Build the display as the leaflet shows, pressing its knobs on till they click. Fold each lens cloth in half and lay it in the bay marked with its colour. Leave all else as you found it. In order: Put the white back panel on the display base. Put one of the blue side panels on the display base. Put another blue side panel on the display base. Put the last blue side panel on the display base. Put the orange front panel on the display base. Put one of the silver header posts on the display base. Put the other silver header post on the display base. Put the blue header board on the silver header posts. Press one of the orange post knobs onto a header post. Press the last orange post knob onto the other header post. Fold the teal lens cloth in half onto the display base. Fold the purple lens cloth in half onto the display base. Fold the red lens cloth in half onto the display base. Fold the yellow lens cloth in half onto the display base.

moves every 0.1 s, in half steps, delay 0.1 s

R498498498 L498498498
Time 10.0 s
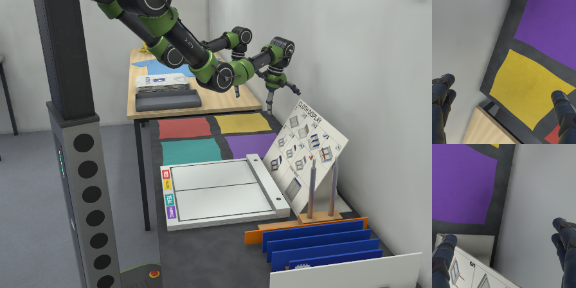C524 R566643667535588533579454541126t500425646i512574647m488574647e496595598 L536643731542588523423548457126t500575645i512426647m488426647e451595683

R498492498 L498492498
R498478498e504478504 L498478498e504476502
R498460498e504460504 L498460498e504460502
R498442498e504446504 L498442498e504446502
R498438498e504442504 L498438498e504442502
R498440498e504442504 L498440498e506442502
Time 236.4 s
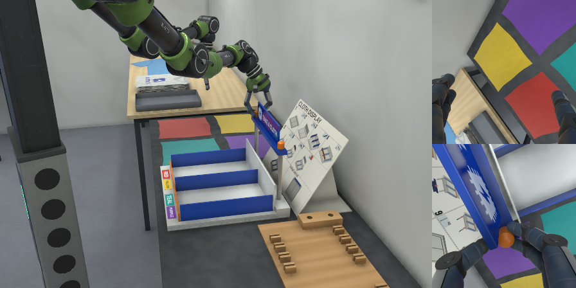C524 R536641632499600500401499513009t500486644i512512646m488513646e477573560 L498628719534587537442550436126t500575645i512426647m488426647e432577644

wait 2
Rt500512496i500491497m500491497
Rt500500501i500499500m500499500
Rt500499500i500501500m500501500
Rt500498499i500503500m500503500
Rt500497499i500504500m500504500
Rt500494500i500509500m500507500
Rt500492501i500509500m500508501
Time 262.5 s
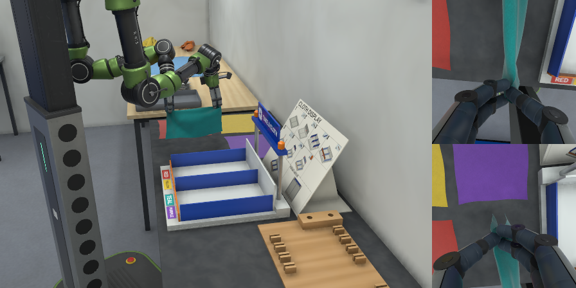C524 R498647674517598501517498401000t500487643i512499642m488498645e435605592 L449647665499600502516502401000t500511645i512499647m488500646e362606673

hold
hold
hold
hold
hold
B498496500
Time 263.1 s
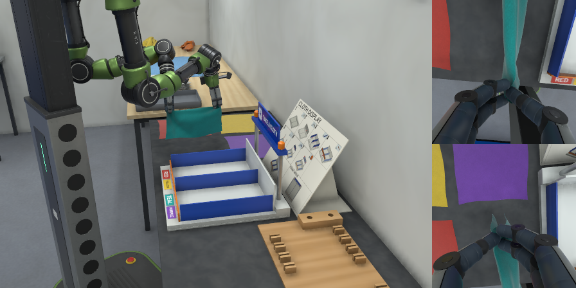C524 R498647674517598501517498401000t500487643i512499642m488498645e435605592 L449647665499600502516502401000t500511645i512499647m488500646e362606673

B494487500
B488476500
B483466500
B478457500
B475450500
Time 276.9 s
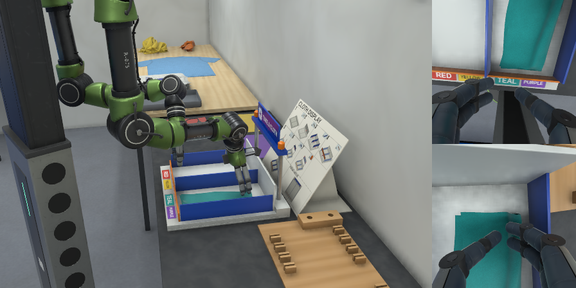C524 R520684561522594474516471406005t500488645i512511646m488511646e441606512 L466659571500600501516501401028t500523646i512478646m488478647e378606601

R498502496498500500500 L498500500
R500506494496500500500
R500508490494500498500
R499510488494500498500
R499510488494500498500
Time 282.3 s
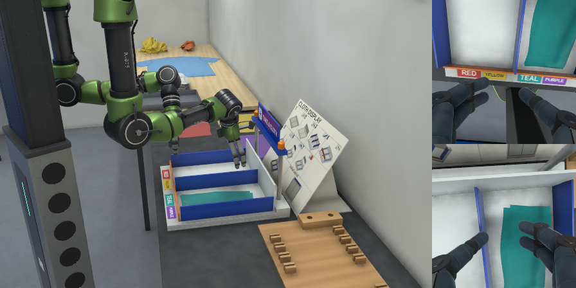C524 R516667578522597493517490402041t500470646i512528647m488528647e439605511 L461655588500600501516501401040t500529646i512472646m488472647e372606601

R521562429484500501500
R519558435486500501500
R516552445488500501500
R510542462492500500500
R505536476
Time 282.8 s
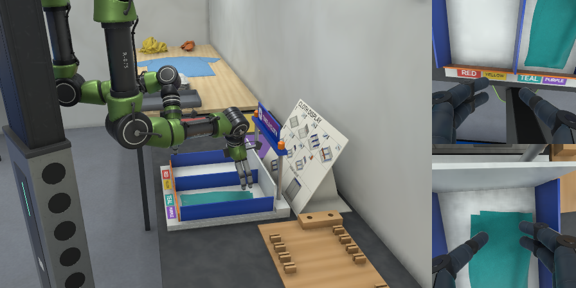C524 R521680564521596484517480403041t500470646i512528647m488528647e440606512 L461655588500600501516501401040t500529646i512472646m488472647e372606601

R501532486
R500532494
R498528496
R498522500
R498516500
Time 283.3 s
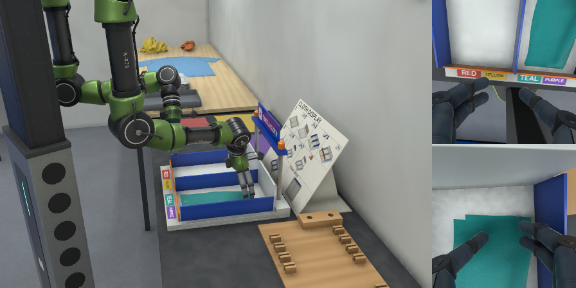C524 R522687561521596482517478404041t500470646i512528647m488528647e441606513 L461655588500600501516501401040t500529646i512472646m488472647e372606601

R498510500
R500506500
R500502500
hold
R498502498
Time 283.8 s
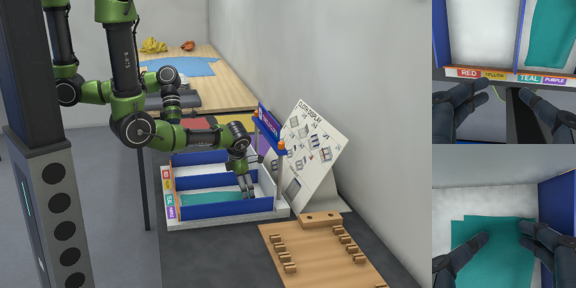C524 R522690561521596482517478404040t500471645i512528647m488528647e442606513 L461655588500600501516501401040t500529646i512472646m488472647e372606601

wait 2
R496500502498500500500
R494500506
R494500508
R492500510
R492500510t500498500
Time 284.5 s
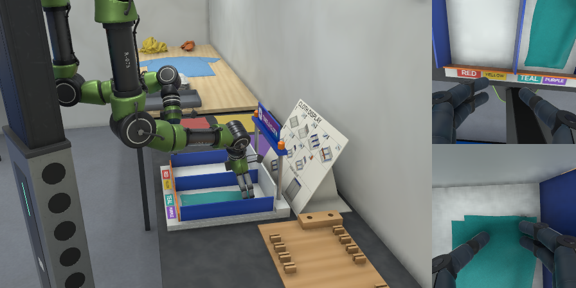C524 R521690562521596481517478404039t500472645i512528647m488528647e442606513 L461655588500600501516501401040t500529646i512472646m488472647e372606601

R492500510
R492500510t500497501
R494500510
R494500510
R494500508
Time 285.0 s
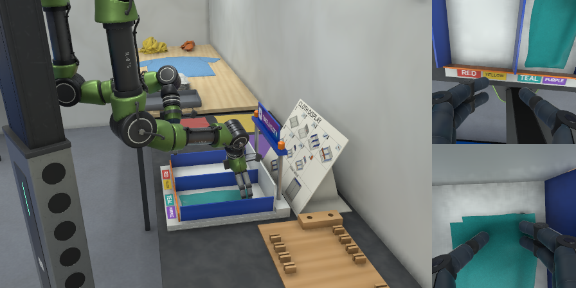C524 R520690564521596481517478404040t500471645i512528647m488528647e442606514 L461655588500600501516501401040t500529646i512472646m488472647e372606601

R494500506
hold
Rt500497500
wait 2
R498498498
R498494500
R498492502
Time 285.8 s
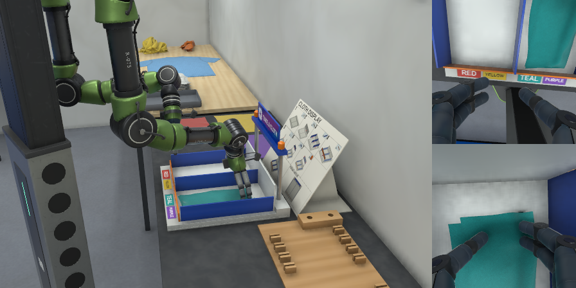C524 R520690566521596481517478404041t500470645i512528647m488528647e442606514 L461655588500600501516501401040t500529646i512472646m488472647e372606601

R496494506t500500501
R496496508t500502500
R494498510
R494498510
R494498510
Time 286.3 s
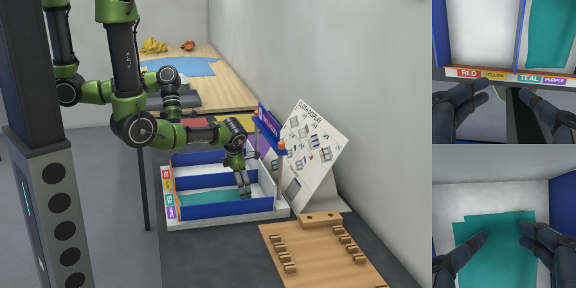C524 R519689567521596481517477404041t500470646i512528647m488528647e443606514 L461655588500600501516501401040t500529646i512472646m488472647e372606601

R496498510
R496498510
hold
R496500504
hold
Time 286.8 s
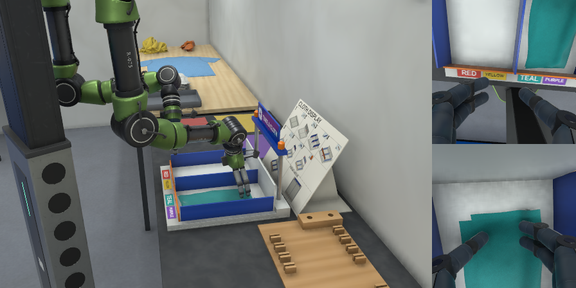C524 R519689569521596481517477404041t500470646i512528647m488528647e443606514 L461655588500600501516501401040t500529646i512472646m488472647e372606601

hold
hold
R498492498
R498484498
R498472496
R498464496
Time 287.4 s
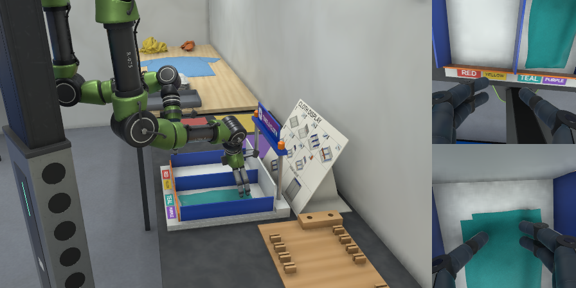C524 R519688569521596481517478404041t500470646i512528647m488528647e443606514 L461655588500600501516501401040t500529646i512472646m488472647e372606601

R496458496
R496452498
R496448500502500500500
R494446506504500500500
R491442518508500500500
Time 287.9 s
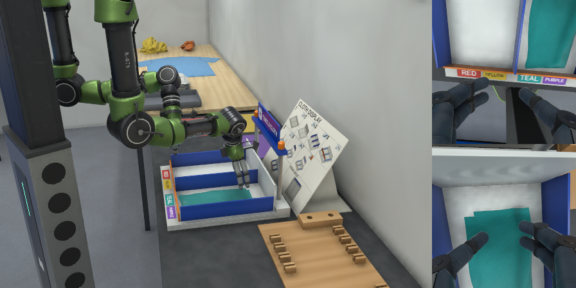C524 R518679569521596482517478404041t500470646i512528647m488528647e441606512 L461655588500600501516501401040t500529646i512472646m488472647e372606601

R487436533512500497500
R482430547518500497500
R480428555520500499500
R478430557520500499500
R480436555520500499500
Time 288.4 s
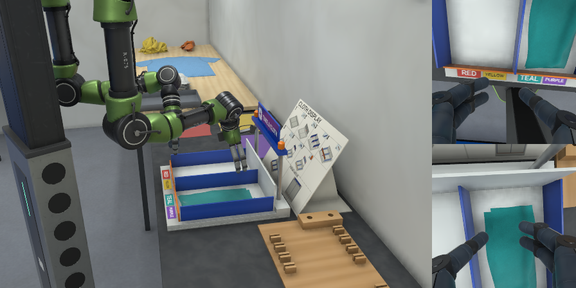C524 R516666576522597491516487402041t500470646i512528647m488528647e439605511 L461655588500600501516501401040t500529646i512472646m488472647e372606601

R482446545516500499500
R487458535514500499500
R491474520
hold
hold
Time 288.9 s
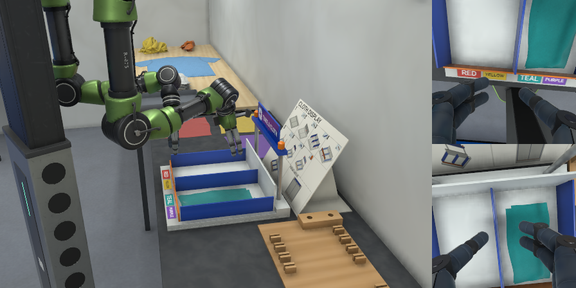C524 R513656585522597501516498401041t500470646i512528647m488528647e438605510 L461655588500600501516501401040t500529646i512472646m488472647e372606601

hold
hold
B501502500
B504508500
B509517500
B513526500
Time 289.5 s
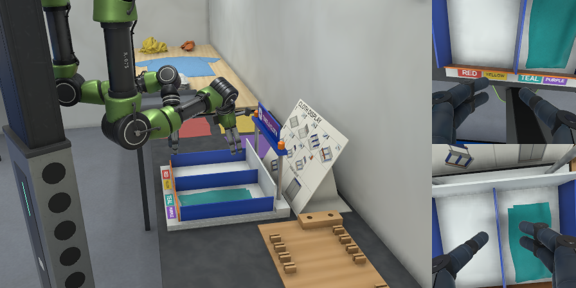C524 R513656586522597502516499401041t500470646i512528647m488528647e438605512 L460655589499600502516502401040t500529646i512472646m488472647e372606603

L496500510 B517534501
B521541501
B524547501
B527552501
B529556501
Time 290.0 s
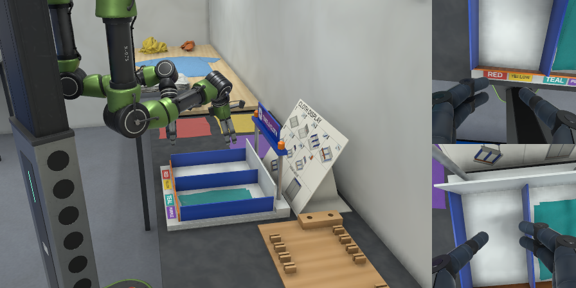C524 R508655609522597502517498401041t500470646i512528647m488528647e434605533 L456655611500600501516501401040t500529646i512472646m488472647e367606624

B530559501
B530560501
B531560501
B530559501
B529556501
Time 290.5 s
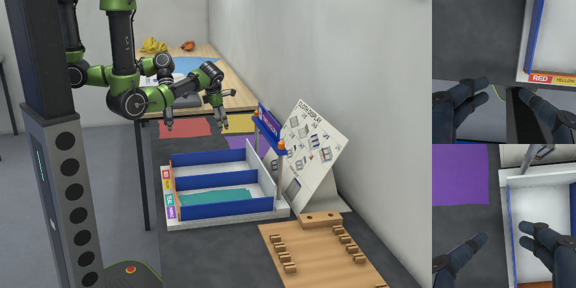C524 R502656645522597502517498401041t500470646i512528647m488528647e428605569 L450655647500600501517501401040t500529646i512472646m488472647e361606659

B527552501
B524547500
B520541500
B517533501
B513525501
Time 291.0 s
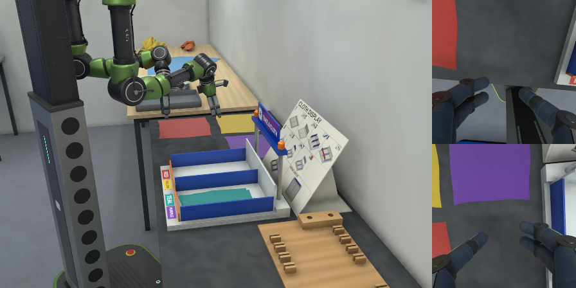C524 R496656676522597502517498402041t500470646i512528647m488528647e422605599 L443655678500600501517501401040t500529646i512472646m488472647e355606689

B509517500
B504509500
hold
hold
hold
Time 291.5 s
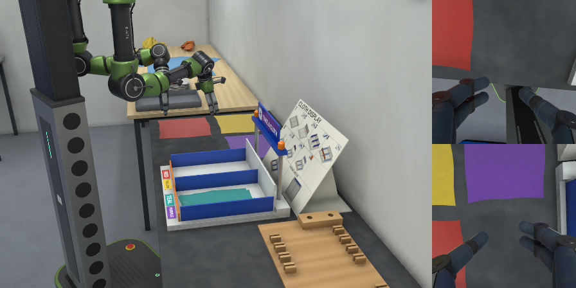C524 R494656685522597502517498402041t500470646i512528647m488528647e420605608 L442655686500600501517501401040t500529646i512472646m488472647e353606698

hold
hold
hold
hold
hold
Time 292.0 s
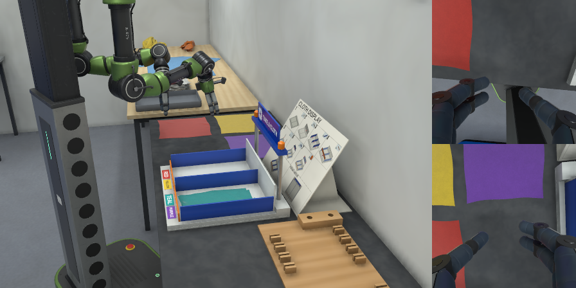C524 R494656684522597502517498402041t500470646i512528647m488528647e420605608 L442655686499600501517501401040t500529646i512472646m488472647e353606698

hold
hold
hold
hold
R512496501 L514496499
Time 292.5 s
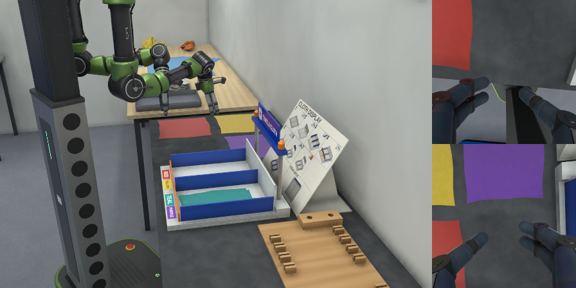C524 R494655684522597502517498402041t500470646i512528647m488528647e420605608 L442655686500600501517501401040t500529646i512472646m488472647e353606698

R528492503500500502500 L530492499
R552486506500500504500 L556486498
R574480509500502506500 L574482499
R591478510498502506500 L594478498500502500500
R603474512498502506500 L606476497
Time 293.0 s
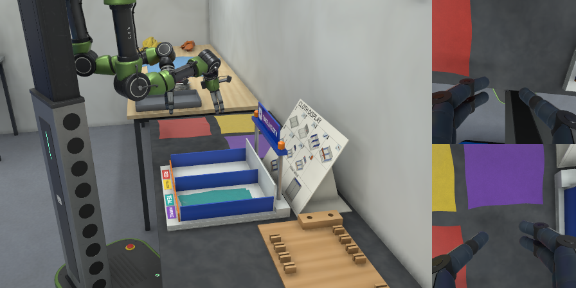C524 R501654685520598502517499402041t500470646i512528647m488528647e426606613 L449654686500600501517501402040t500529646i512472646m488472647e361605699

R607472511498502508500 L612474497
R609470511498502508500 L614472497
R609470511498502508500 L614470499
R609470511498502506500 L614470499500502498500
R609470513498502506500 L614472499
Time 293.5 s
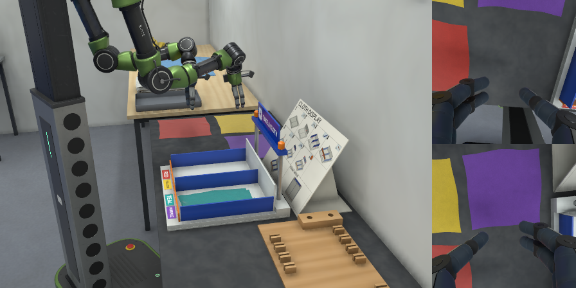C524 R523649688515599501516498401041t500470646i512528647m488528647e445602624 L473649686499600501516501401040t500529646i512472646m488472647e384601699

R611470513498502506500 L614472499
R611470513500500508500 L614472499
R609470511500500508500 L612470499
R601472512500502506500 L606472497502502498500
R591474510498502504500 L596474498
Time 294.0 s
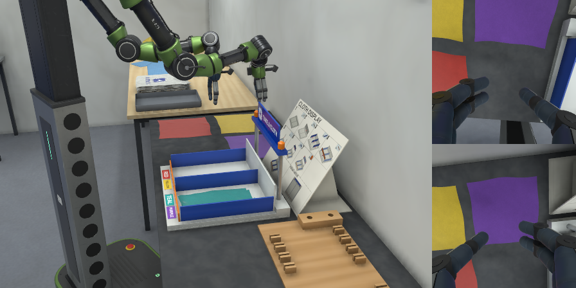C524 R547644690509600500515498401041t500470646i512528647m488528647e467592634 L498643685499600501515501401040t500529646i512472646m488472647e408590700

R572478509498502504500 L576478499
R554480506 L556482500
R530486505 L532488501
hold
hold
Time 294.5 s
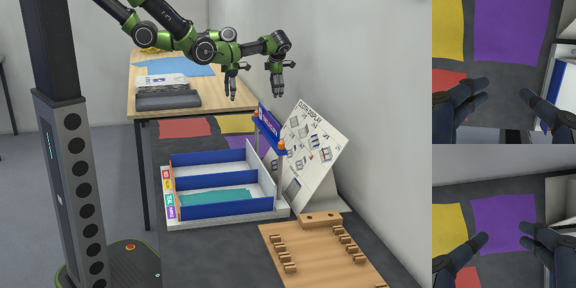C524 R562640692505600499514498401041t500470646i512528647m488528647e482580639 L514640685499600502514502401040t500529646i512472646m488472647e424576700

hold
hold
hold
hold
hold
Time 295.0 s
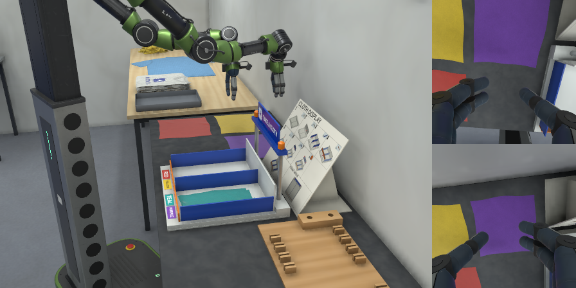C524 R563639692506600499514498401041t500470646i512528647m488528647e483580639 L514639685500600502515502401040t500529646i512472646m488472647e425576700

hold
R494498502
hold
hold
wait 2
R496502500 L496502500
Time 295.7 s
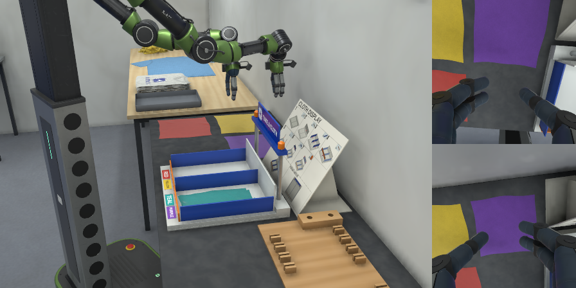C524 R563640692506600499514498401041t500470646i512528647m488528647e483580639 L514640685500600502515502401040t500529646i512472646m488472647e425576700

R496512500e506508502 L496512500e506508502
R496526500e506524502 L496526500e506524502
R496540500e506538502 L496542500e506538502
R498552500e506544502 L496552502e506542502
R498560500e508544502 L496560502e508544502
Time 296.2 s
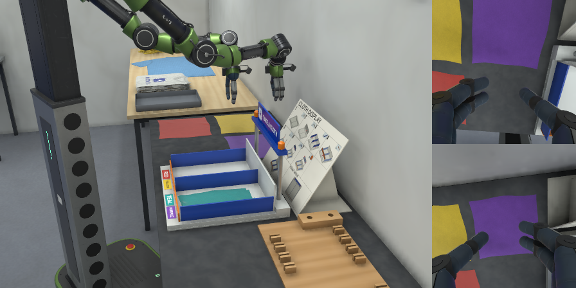C524 R562645692506600499514498401041t500470646i512528647m488528647e483584639 L514645685500600502515502401040t500529646i512472646m488472647e425579700

R498558500e506546502 L496558500e506544502
R496552500e506546502 L496554500e506546502
R496546500e506546502 L496548500e506546502
R496548500e506546502 L496548500e506546502
R496546500e506546502 L496548500e506546502
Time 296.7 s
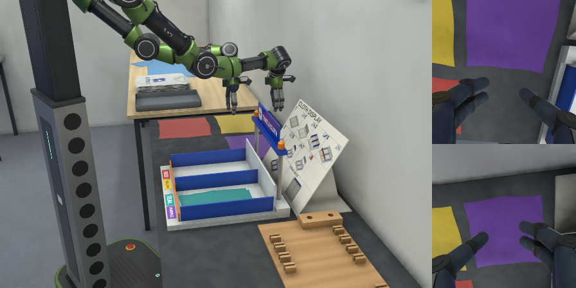C524 R563657692506600499514498401041t500470646i512528647m488528647e483594639 L514657685500600502515502401040t500529646i512472646m488472647e425590700

R496550500e506546502 L496550500e506546502
R496548500e506546502 L496548500e506546502
R496548500e506546502 L496546500e506546502
R496548500e506546502 L496548500e506546502
R496546498e506546502 L496548500e506546502
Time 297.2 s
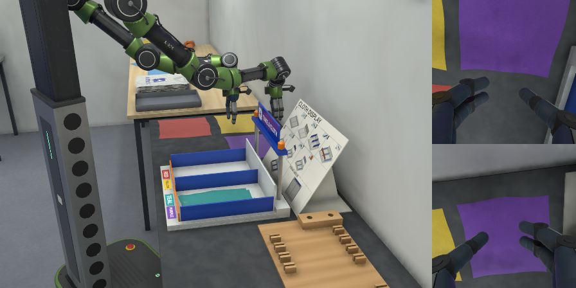C524 R563667692506600499514498401041t500470646i512528647m488528647e483605639 L514667685500600502515502401040t500529646i512472646m488472647e425600700

R496548498e506546502 L496550500e506544502
R498548500e506544502 L496548500e506544502
R498548500e506544502 L496548500e506544502
R498544500e506544502 L496546500e506544502
R496544500e506546502 L496544500e506544502
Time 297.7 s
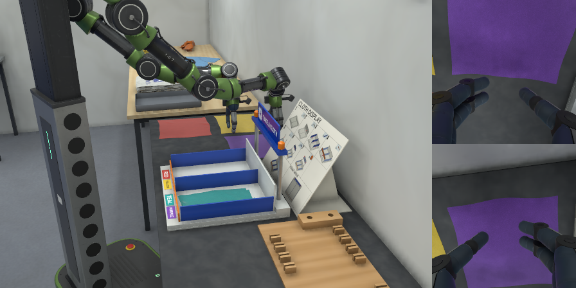C524 R563678692506600499514498401041t500470646i512528647m488528647e483615639 L514678685500600502515502401040t500529646i512472646m488472647e425611700

R496546500e506546502 L496546500e506544502
R496548500e506546502 L496548500e506544502
R496542500e506546502 L496542500e506546502
R496532500e504544502 L498532500e504544502
Re504530502 L498518500e504530502
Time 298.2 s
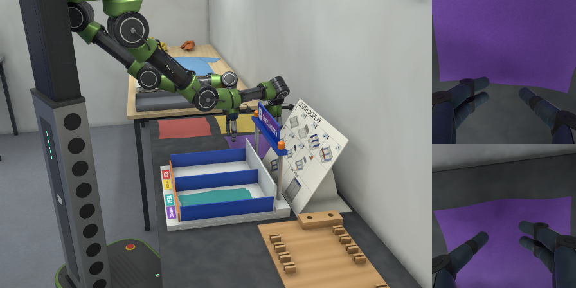C524 R563688692506600499514498401041t500470646i512528647m488528647e483626639 L514688685500600502515502401040t500529646i512472646m488472647e425621700

hold
hold
hold
R504510498 L502510502
R510520498 L508520504498500500500
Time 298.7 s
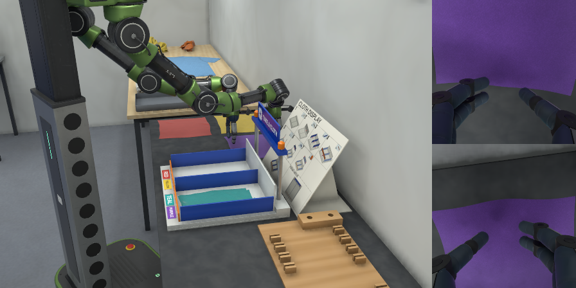C524 R562689692506600499514498401041t500470646i512528647m488528647e483630639 L514689685500600502514502401040t500529646i512472646m488472647e425626700

R516528495 L512528503
R516528495 L510528504
R510526496502500500500 L506526504
R502524498 L500522502
R498516498 L498516502
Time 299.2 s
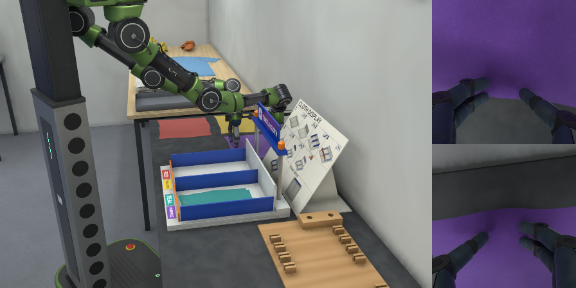C524 R566695692505600499514498401041t500470646i512528647m488528647e486627639 L517695686499600501514501401040t500529646i512472646m488472647e429621700

R498510500 L496512500
R498506500 L496506500
R496506500 L496504500
L498504500
Lt500501500
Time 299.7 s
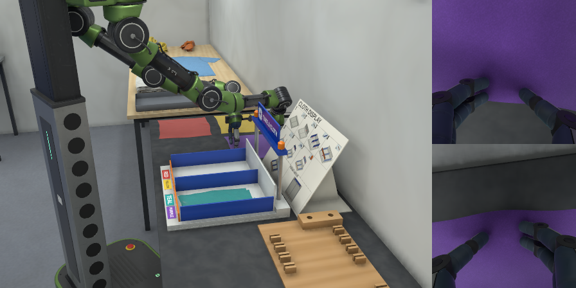C524 R566697692506600500514499401041t500470645i512528647m488529646e487626640 L517697686500600501514501401040t500529646i512472646m488472647e430619700

hold
hold
hold
Rt500505500i500495500m500496500 Lt500496500i500505500m500505500
hold
Ri500495500 Lt500495500
